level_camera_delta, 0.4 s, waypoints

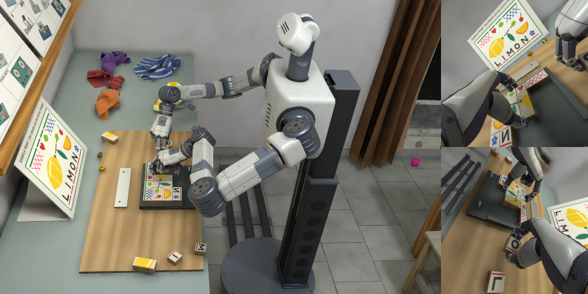R -149 1160 1498, -1 100 1, -23 0 -97, 31, tips 15 24 124, 24 70 125, 6 70 125, -10 42 57, -22 41 51. L -136 1145 1323, -22 97 -2, 97 22 9, 72, tips 15 4 124, 24 -83 126, 7 -82 125, -10 -40 66, -22 -39 60. Base. Camera 2029, 4 61 79, 100 -7 0

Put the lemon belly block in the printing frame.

R542479420500558500485t501514497i499493498m500494498r500502499l501500500 L496492422505470481477t501485501i500506500m500506499r500500499l500500500 B500500500
